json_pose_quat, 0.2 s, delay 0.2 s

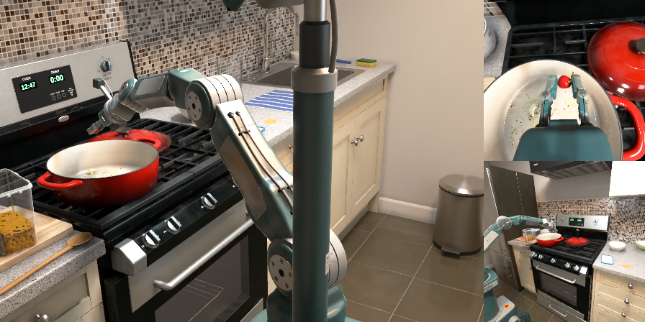R 773 -220 180, 82 -1 -57, -1 -100 1, 20. Base. Camera -347 782 636, 50 -78 -36, -85 -53 -3
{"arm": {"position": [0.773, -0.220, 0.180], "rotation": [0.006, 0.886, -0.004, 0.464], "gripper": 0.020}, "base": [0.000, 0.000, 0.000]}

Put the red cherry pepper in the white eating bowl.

{"arm": {"position": [0.773, -0.222, 0.180], "rotation": [0.005, 0.886, -0.004, 0.464], "gripper": 0.017}, "base": [0.017, -0.069, 0.002]}
